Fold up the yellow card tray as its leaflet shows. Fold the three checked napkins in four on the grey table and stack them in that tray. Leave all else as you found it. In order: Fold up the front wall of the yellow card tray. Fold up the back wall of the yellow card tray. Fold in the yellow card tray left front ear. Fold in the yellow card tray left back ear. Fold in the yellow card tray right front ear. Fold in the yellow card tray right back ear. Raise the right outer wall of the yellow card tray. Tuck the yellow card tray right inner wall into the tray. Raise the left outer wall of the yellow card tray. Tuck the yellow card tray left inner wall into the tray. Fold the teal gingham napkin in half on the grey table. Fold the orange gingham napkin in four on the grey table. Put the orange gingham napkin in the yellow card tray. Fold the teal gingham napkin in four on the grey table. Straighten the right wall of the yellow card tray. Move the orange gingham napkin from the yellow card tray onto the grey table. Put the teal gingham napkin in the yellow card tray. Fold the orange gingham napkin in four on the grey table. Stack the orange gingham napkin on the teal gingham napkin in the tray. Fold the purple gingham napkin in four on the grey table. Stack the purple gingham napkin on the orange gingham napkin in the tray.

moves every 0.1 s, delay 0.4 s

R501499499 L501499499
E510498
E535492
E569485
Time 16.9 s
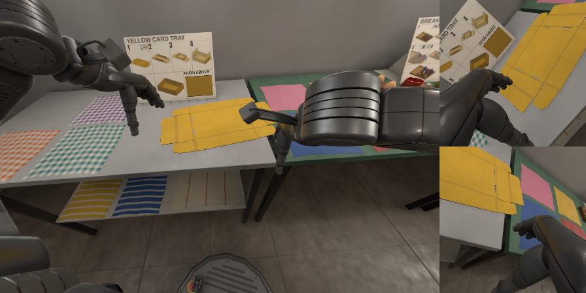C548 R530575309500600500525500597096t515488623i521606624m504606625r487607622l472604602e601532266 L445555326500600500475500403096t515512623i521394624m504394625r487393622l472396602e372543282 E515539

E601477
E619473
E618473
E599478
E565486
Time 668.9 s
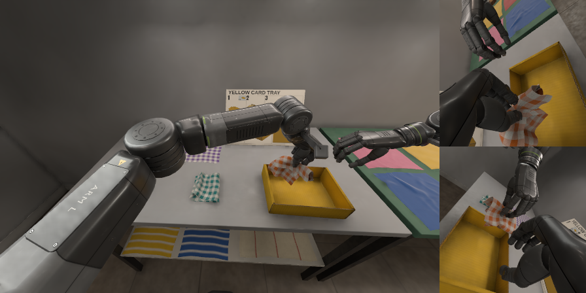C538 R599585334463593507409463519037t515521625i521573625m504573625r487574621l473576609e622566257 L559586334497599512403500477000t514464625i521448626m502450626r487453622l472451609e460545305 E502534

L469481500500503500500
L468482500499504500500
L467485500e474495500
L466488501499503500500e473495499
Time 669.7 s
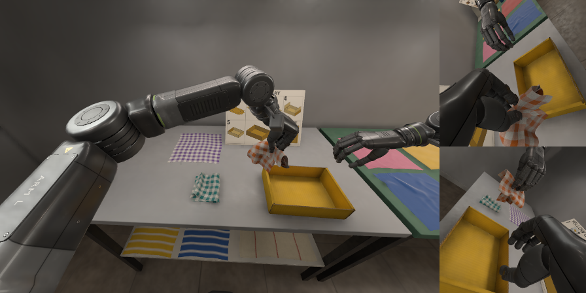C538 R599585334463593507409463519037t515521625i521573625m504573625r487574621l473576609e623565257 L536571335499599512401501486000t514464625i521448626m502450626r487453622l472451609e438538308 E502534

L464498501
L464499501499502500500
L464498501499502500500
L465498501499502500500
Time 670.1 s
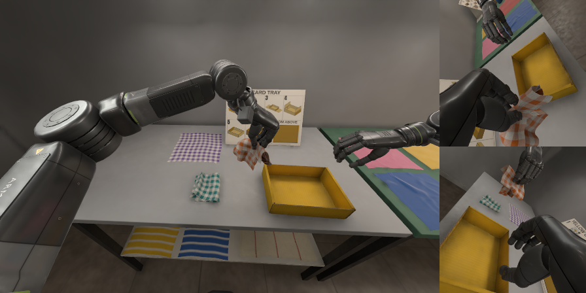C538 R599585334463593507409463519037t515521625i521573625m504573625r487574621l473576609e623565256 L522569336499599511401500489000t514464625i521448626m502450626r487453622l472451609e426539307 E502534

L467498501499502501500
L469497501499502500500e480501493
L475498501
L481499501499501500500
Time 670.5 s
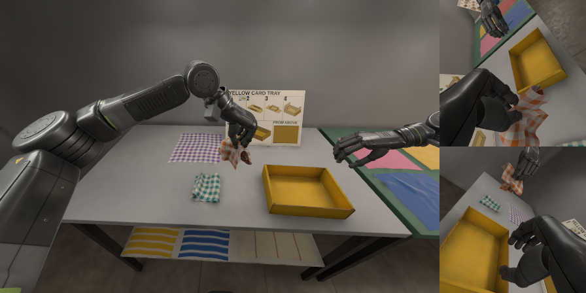C538 R599585334463593507409463519037t515521625i521573625m504573625r487574621l473576609e623565257 L508569337500599510400501492000t514464625i521448626m502450626r487453622l472451609e415543305 E502534

L489499500
hold
hold
hold
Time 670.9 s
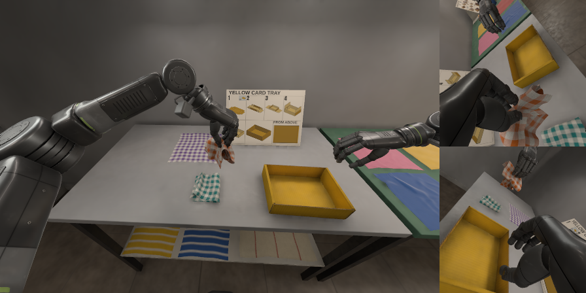C538 R599585334463593507409463519037t515521625i521573625m504573625r487574621l473576609e623565257 L496568337500600509400501494000t514464625i521448626m502450626r487453622l472451609e406544302 E502534

hold
hold
hold
hold
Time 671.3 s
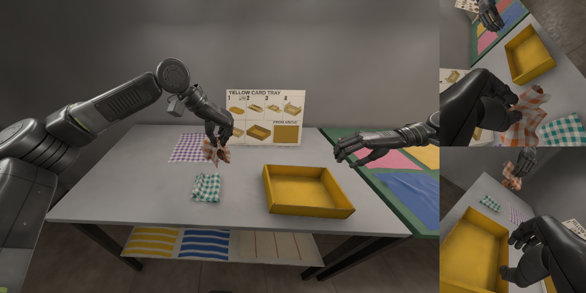C538 R599585334463593507409463519037t515521625i521573625m504573625r487574621l473576609e623565257 L494568338500600508400500495000t514464625i521448626m502450626r487453622l472451609e404545302 E502534

L493500499
L486502500
L477504501501501500500
L472506501
L468507502500501500500
L466508502
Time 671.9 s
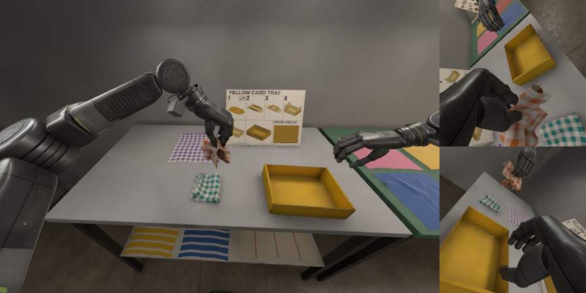C538 R599585334463593507409463519037t515521625i521573625m504573625r487574621l473576609e623565257 L493568338500600508400500495000t514464625i521448626m502450626r487453622l472451609e404545302 E502534

L464508503500501500500e477507486
L464508502e479504486
L464508502500502500500
L465508502
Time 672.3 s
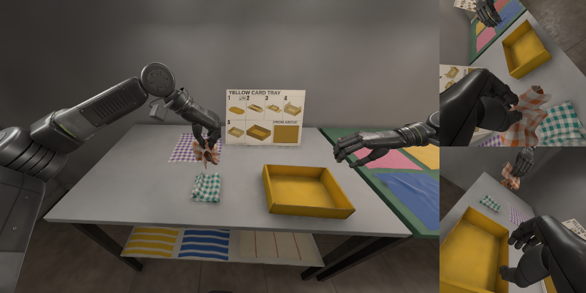C538 R599585334463593507409463519037t515521625i521573625m504573625r487574621l473576609e623565257 L483571338500600509400500496000t514464625i521448626m502450626r487453622l472451609e397548298 E502534

L464509502
L465509502500501501500
L465509502
L466510502500501500500
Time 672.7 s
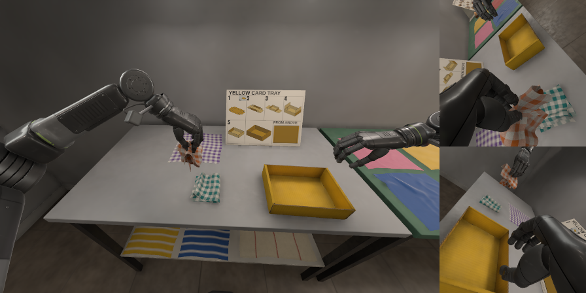C538 R599585334463593508409463519037t515521625i521573625m504573625r487574621l473576609e623565257 L469575340500600509400500498000t514464625i521448626m502450626r487453622l472451609e388551293 E502534

L465512502500501500500
L466514502500501500500
L467516502500501500500e488505487
L469518502500501500500e488504486
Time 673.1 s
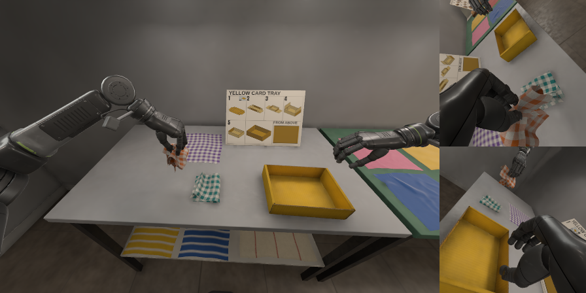C538 R599585334463593507409463519037t515521625i521573625m504573625r487574621l473576609e623566257 L457578341500600509400500499000t514464625i521448626m502450626r487453622l472451609e381555287 E502534

L469519502500501500500
L469519501500501500500
L469518501500501500500
L470519501500501500500
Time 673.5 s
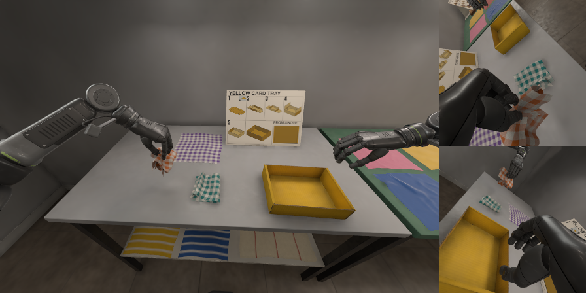C538 R599585334463593507409463519037t515521625i521573625m504573625r487574621l473576609e623566257 L442585343500600509400500501000t514464625i521448626m502450626r487453622l472451609e376558282 E502534

L472521501500501500500
L477524501
L490527500500501501500
L504529500
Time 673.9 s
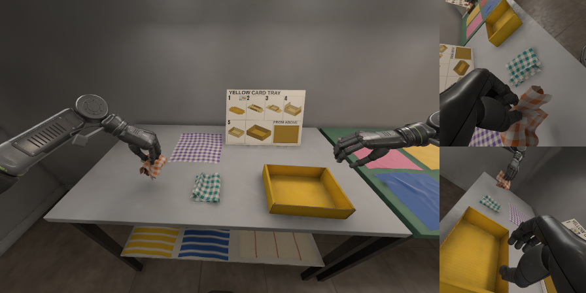C538 R599585334463593507409463519037t515521625i521573625m504573625r487574621l473576609e623565257 L430592343500600509400500502000t514464625i521448626m502450626r487453622l472451609e372560276 E502534

L515530499
L519529499e503508502
L517528499
L515525499
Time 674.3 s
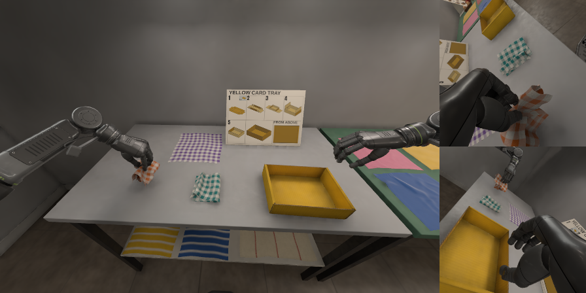C538 R599585334464593507409463519037t515521625i521573625m504573625r487574621l473576609e623565257 L422602344500600509400500503000t514464625i521448626m502450626r487453622l472451609e370563274 E502534

L511522498501500499500
L507516498
L503508499
L501503500500500500500
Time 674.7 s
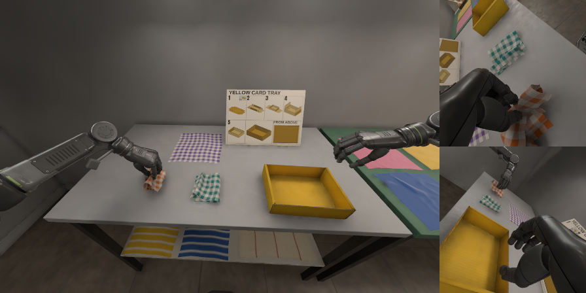C538 R599585334463593507409463519037t515521625i521573625m504573625r487574621l473576609e623565257 L428614344499600509400499504000t514464625i521448626m502450626r487453622l472451609e372567275 E502534

hold
L499499499
hold
Lt505464483i498518492m503509495r500498500l499497500
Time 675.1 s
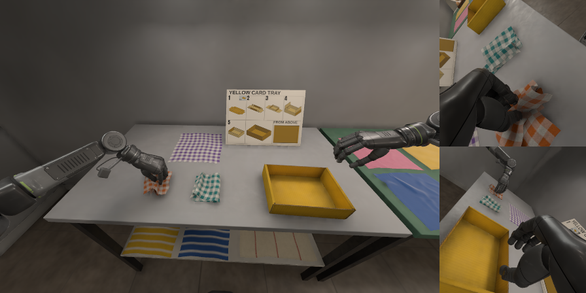C538 R599585334463593507409463519037t515521625i521573625m504573625r487574621l473576609e623565257 L431621344500600509400500504000t514464625i521448626m502450626r487453622l472451609e373570275 E502534

Lt503485493i499500498m502496498r500489501l498488502
Lt501510499i500484501m502479500r498475501l499476501
Lt501521500i500476500m501478500r499474500l501475500
Lt500527501i500477499m501483499r501484499
Lt500515500i500487498m501489499r502491499l502492499
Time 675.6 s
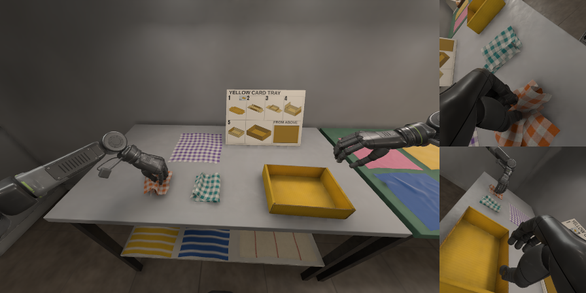C538 R599585334463593507409463519037t515521625i521573625m504573625r487574621l473576609e623565257 L431621344500600509400500504001t514464625i521448626m502449626r487452622l472450609e373570276 E502534

Lt500504500i500496499l501495499
hold
hold
Lr500499500
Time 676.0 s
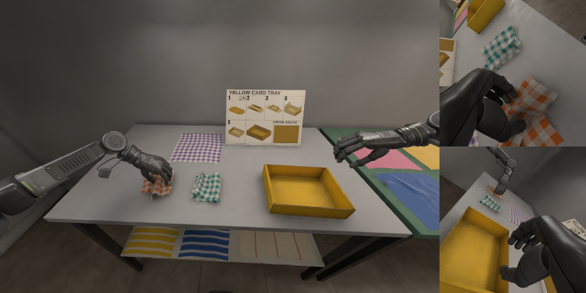C538 R599585334463593507409463519037t515521625i521573625m504573625r487574621l473576609e623565257 L431621344500600509400500504043t515483624i521423626m504427625r487426622l472423610e373570276 E502534

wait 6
L500500499
hold
hold
L500499499
hold
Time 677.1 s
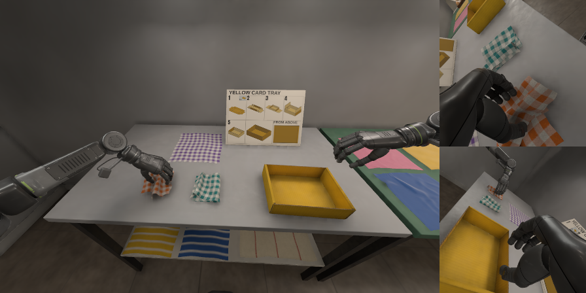C538 R599585334463593507409463519037t515521625i521573625m504573625r487574621l473576609e623565257 L431621344500600509400500504047t515484624i521422625m504422625r488422622l473419609e373570276 E502534

hold
R491499501500500499500t500498500i500502500m500502500r500502500l500502500 L500495499t500498500r500504500l500505500
R481500503500500498500 L500491499t501487498i500506500m500503500r500505500
R470500506500499496500t500498500 L500486499t502475495i500512499m500506499l500505500
R463500508499498495500 L500483498t502470491i500516497m500509498r500504500l500503500
R456500509499498494500 L501480498t499504501i500500501m500501500r500500499l500499500
R453501510499498494500 L502479498t498520504i500492501m500497501r500497500l500497500
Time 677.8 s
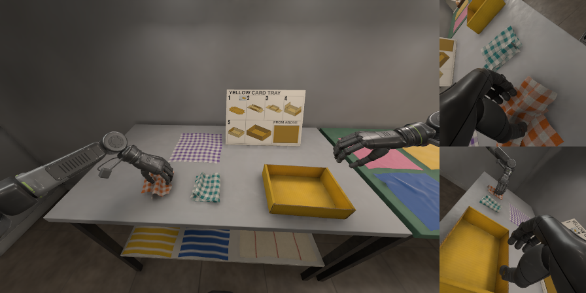C538 R599585334464593507409463519038t515521625i521573625m504574625r487574621l473576609e623565257 L432621344500600509400500504047t515484624i521422625m504422625r488422622l473420609e373570276 E502534

R451501510500498493500 L506480497i500490502r500497500
R452501510500497494500e488498521 L510482495501500500500
R452500510499497494500 L515487493e500493502
R453501510499498494500 L517490493502500500500
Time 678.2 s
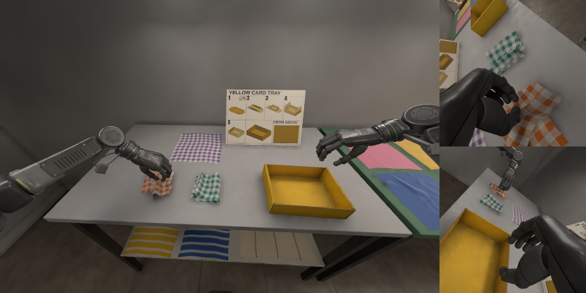C538 R585586337470595506407469518041t515519625i521575625m504575625r487575621l473577609e621566260 L432615344500600509400500504012t517459619i521435624m504429624r488428622l472425609e372568276 E502534

R452501509499498493500 L519493493502501500500
R452503509499498494500 L520494493502501500500
R452504508500498495500 L521494493502500499500
R453507507500499496500 L520494493502500499500
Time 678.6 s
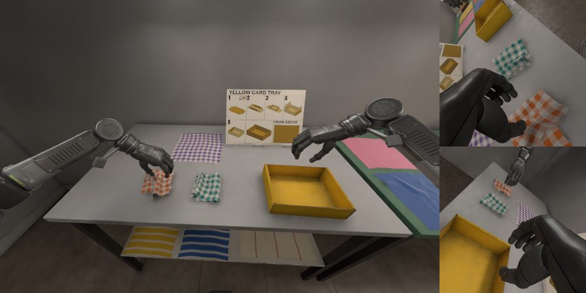C538 R566587342478598503404478515041t515519625i521575625m504575625r487575621l473577609e617566268 L436608342500599510400500504041t515481624i521425626m504425625r488425622l472422609e373566276 E502534

R453507506500499497500e478499520 L520495493502501500500
R453507505500499497500 L520495493502501500500
R453508505500499497500 L521495493502500500500
R454509505500499497500 L520495492502500500500
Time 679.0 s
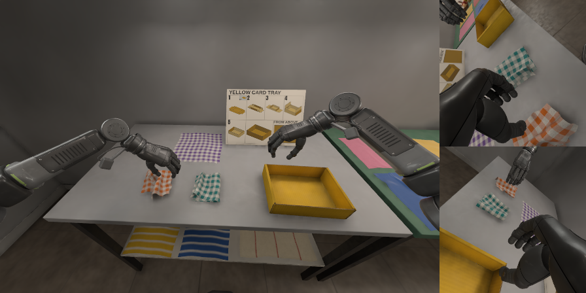C538 R547588346487599501402487512041t515519625i521575625m504575625r487575621l473577609e608566279 L444606340500599513400500504042t515482624i521425626m504425625r488425622l472422609e373565277 E502534

R453509506501499498500 L521497493
R453509506501499497500 L521499494502501499500
R453509505500499497500e466497519 L521502494502501499500
R453508505500499497500 L520504494
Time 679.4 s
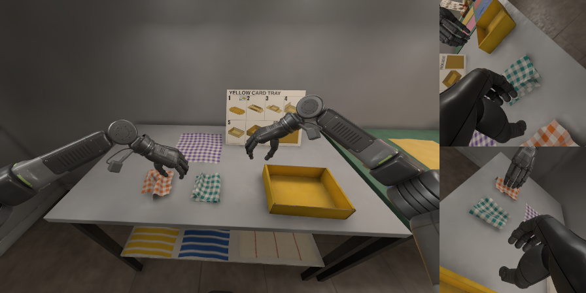C538 R531592348491600501401491511041t515519625i521575625m504575625r487575621l473577609e599566288 L451605338501599515400500505042t515482624i521425626m504425625r488425622l472422609e375565279 E502534

R454509505500499497500 L519507494501500499500
R454511504500499498500 L519508495502500498500e506502506
R456515503500499498500 L519510495
R459519501 L518510496501501499500
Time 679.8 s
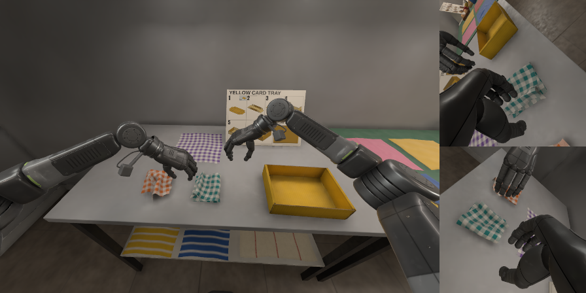C538 R510596351496600500401496509041t515519625i521575625m504575625r487575621l473577609e586566296 L460604335501598518400500506042t515482624i521425626m504425625r488425622l472422609e377565282 E502534

R463523500 L517510496501501499500
R468525498501500500500 L516509496501501499500
R476521498e479506502 L513507497
R483514498 L510504497501500499500
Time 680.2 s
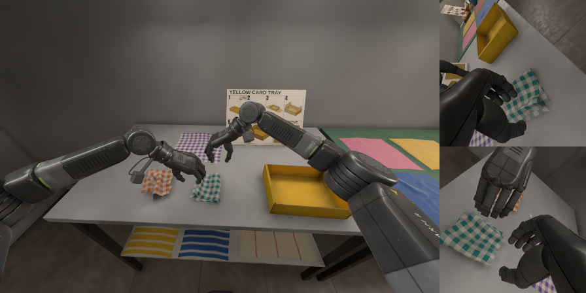C538 R492601353500600499400500508041t515519625i521575625m504575625r487575621l473577609e570566301 L468608334503598520400502506042t515482624i521425626m504425625r488425622l472422609e380566284 E502534

R491507498 L506502498
hold
hold
hold
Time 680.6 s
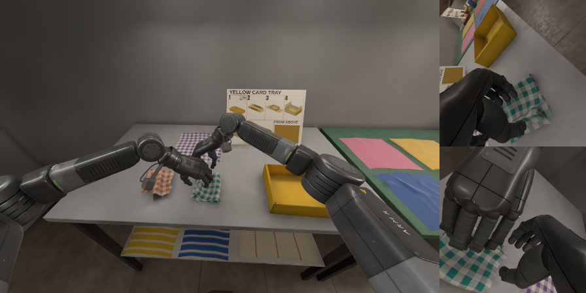C538 R478610353500600500400500507041t515519625i521575625m504575625r487575621l473577609e559570303 L474612332504598520400503507042t515482624i521425626m504425625r488425622l472422609e383569286 E502534

hold
hold
R502499499 L501498499
R503499499
hold
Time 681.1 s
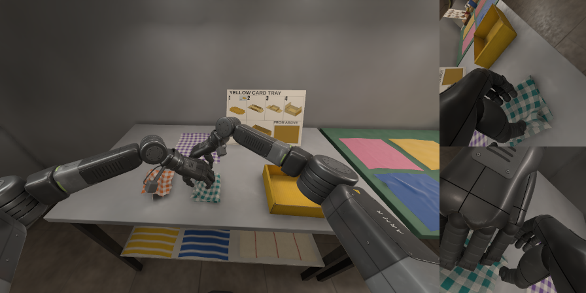C538 R476613353500600500400500507041t515519625i521575625m504575625r487575621l473577609e557570303 L475613332505598521400504507042t515482624i521425626m504425625r488425622l472422609e383569287 E502534

hold
hold
R501500499 L501500499
R502505498 L502506499
R503512498 L503513499
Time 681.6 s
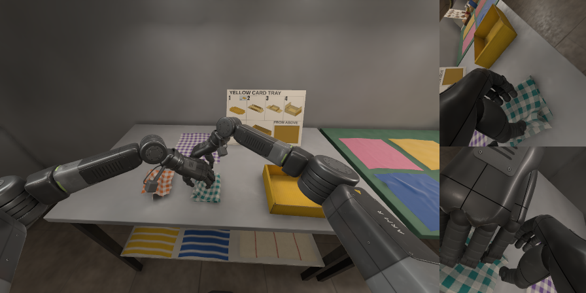C538 R476613353500600500400500507041t515519625i521575625m504575625r487575621l473577609e558570303 L475613332505598521400504507042t515482624i521425626m504425625r488425622l472422609e383569287 E502534

R504517498 L503517499
R504518499 L503518499
R504518499 L503516499
R504515499 L503515498
R503509498 L502510499
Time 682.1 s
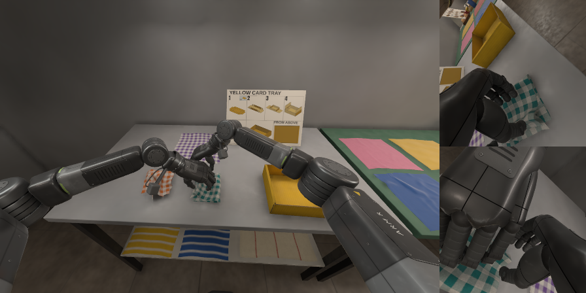C538 R477616353500600500400500507041t515519625i521575625m504575625r487575621l473577609e558572303 L476616332505598521400504507042t515482624i521425626m504425625r488425622l472422609e384571287 E502534

R502504499 L501507499
R501501499 L501502500
R501501499 L501502499
R500501499 L501502500
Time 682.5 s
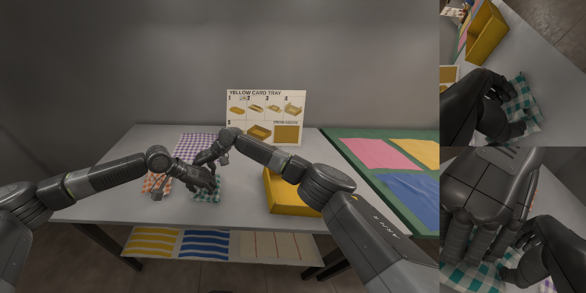C538 R478623353500600500400500508041t515519625i521575625m504575625r487575621l473577609e559576302 L477623332505598521400504507042t515482624i521425626m504425625r488425622l472422609e385574287 E502534

hold
R501501499
hold
Lt501499500
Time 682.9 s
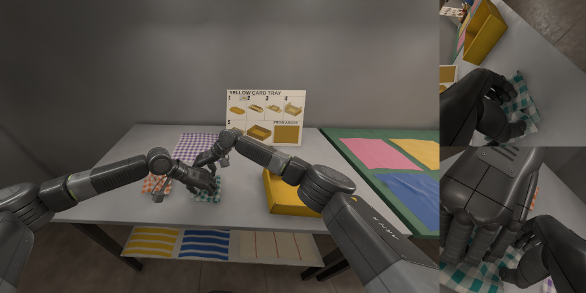C538 R478624353500600500400500507041t515519625i521575625m504575625r487575621l473577609e559577301 L477624333505598521400504507042t515482624i521425626m504425625r488425622l472422609e385575287 E502534

hold
Lt501499501
hold
Ri500501501m500500501
Rt500506500i500496501m500496501r500495500l500494500 Lt500495500i500505500m500504500r500505500l500505500
R501501499i500495500m500495500 Lt500494500i500506500
Ri500493500m500494500l500494500 Lt500494499m500504500r500505500
R501502499t500505500i500493500m500494500r500496500l500495500 Lt501494499i500506499m500504500r500505500l500505500
Ri500494500m500495500r500496500l500495500 Lt501494500i500506500m500504501r500505500l500505500
Rt500505500i500493500m500494500r500496500l500495500 Lt501496500m500504500r500505500l500505500
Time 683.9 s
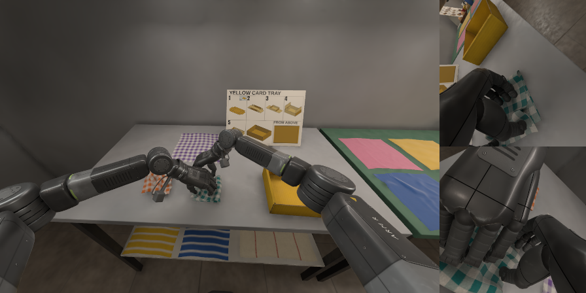C538 R478624353500600500400500507040t515520625i521574626m504574626r487575621l473576609e559577302 L477624333505598521400503507040t515481625i521426626m504426625r488426622l472423609e385575287 E502534

Rt500505500i500493500m500494500r500496500l500495500 Lt501496500i500505500m500505500r500505500l500505500
Rt500506500i500493500m500495500r500496500l500495500 Lt501495500i500506500m500506500r500505500l500505500
Rt500506500i500493500m500495500r500496500l500495500 Li500506500r500505500l500506500
R501501499t500506500i500493500m500495500r500496500l500495500 Lt500496500i500506500m500505500r500505500l500506500
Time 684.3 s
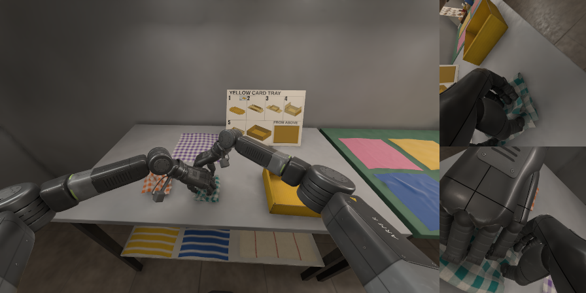C538 R478624353500600500400500507026t515525625i521567626m504567625r487568621l473568609e559577302 L477624333505598521400504507028t514475624i521432625m504431625r488433622l472430609e385575287 E502534

Rt500507499i500492499m500495500r500496500l500495500 Lt500495500i501508500m500506500r500505500l500506500
Rt500507499i500492499m500494500r500496500l500495500 Lt500495500i501508499r500505500l501506500
R502502499t500507500i500492499m500494500r500495500l500495500 Lt500494500i500503499m500506500r500505500l501506500
Ri500493498m500494499r500495500l500495500 Lt501493500m500506500r500505500l500506500
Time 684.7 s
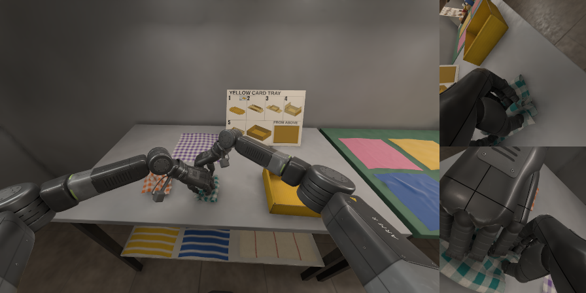C538 R478624353500600500400500507015t515530625i521559626m504560625r487564621l472562609e559577302 L477624333505598521400504507018t515470625i521437626m504438626r488439622l472437609e385575287 E502534

Rt500502499i500496499m500494499r500495500l500495500 L499502498t501492499m500506499r500506500l500506500
Rt500504498i500497499r500495500l500495500 Lt501495499m500506499r500506500l500505500
R502502500t502521494i499491497m501496498r500492500l500496500 L500502499t501498499m500507499r500505500
Rt503535487i498483493m501493496
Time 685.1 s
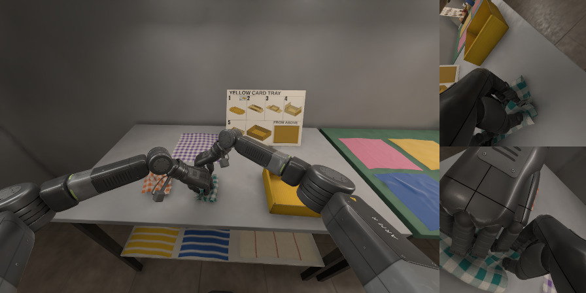C538 R478624353500600500400500507005t515534625i521553626m504555626r487559621l472557609e559577302 L477624333506598521400504507010t514467625i521442626m504443626r488444622l472443609e385575287 E502534

Rt505544478i497477489m501490494 L500503499t503484495i500507497m500504497r500500499l500499500
R501502499 Lt504469488i499514495m500506495
R501502499t506542478i498475488 L500502499t506459479i499520491m501510493
hold
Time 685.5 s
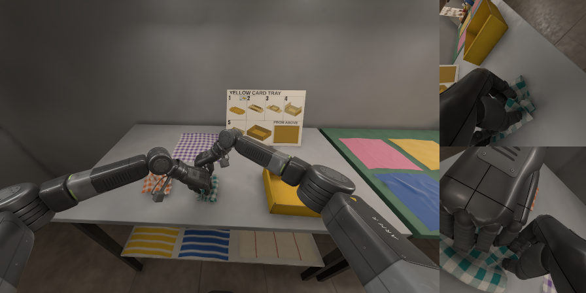C538 R478624353500600500400500507002t515534625i522551626m504550626r487552622l472550609e559577302 L477624333505598521400504507005t514465625i521441626m504448626r487451622l472451610e385575287 E502534

hold
R502501499t505543478
hold
L500503498
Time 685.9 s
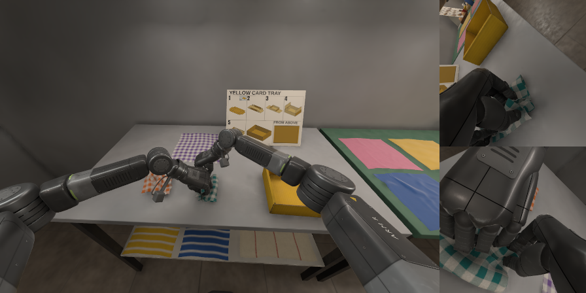C538 R478624353500600500400500507000t515536625i521552626m503551626r487547621l472549609e559577302 L477624333505598521400504507001t513462625i520444625m504447626r487451622l472450610e385575287 E502534

hold
L500502498
R501502499
hold
hold
L501503499
hold
hold
L500502498
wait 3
R502498499 L500499498
R502494499 L501495498499500502500
R502488500m501488494 L501489498
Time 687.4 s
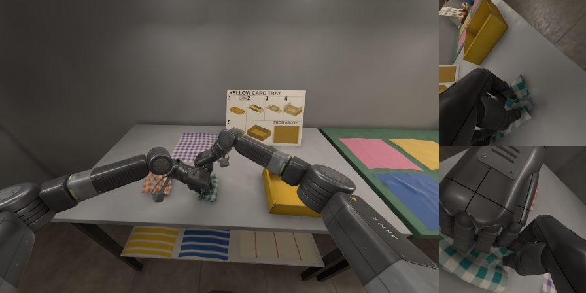C538 R478624353500600500400500508000t515537626i522552626m503552626r487547621l472549609e559577302 L477624333505598521400504507001t513461624i520444625m505447626r487450622l472450610e385575287 E502534

R502483499 L502483498500500502500
R503480499 L502480497500500502500
R504479498 L504479496500501503500
R506479498 L506479497
R508480497500499500500 L508479497
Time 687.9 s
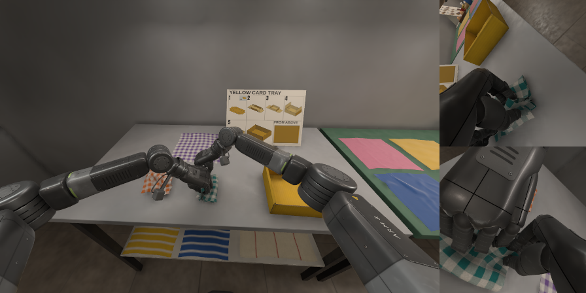C538 R478621353500600500400500507000t515537626i522552626m501551626r487547621l472549609e559576301 L477622332504598521400502507001t513461624i520444625m505446626r487450622l472450610e385574287 E502534

R509481497 L509480496
R509481496 L509481496
R509481496 L509482496
R509484497 L509484496
